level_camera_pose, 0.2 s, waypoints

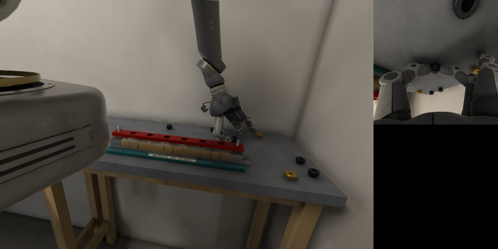R 188 253 576, 37 91 -18, 71 -15 69, 18, tips 0 -23 157, 30 104 172, 0 19 160, -30 100 174. Base. Camera 268, 2 33 94, 100 -5 0
R547563394537591482571485569018t500500500i500500500m500500500r500500500 B500500500

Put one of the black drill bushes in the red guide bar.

R547561394535592486570484569003t500505498i500497501m500492497r500496502
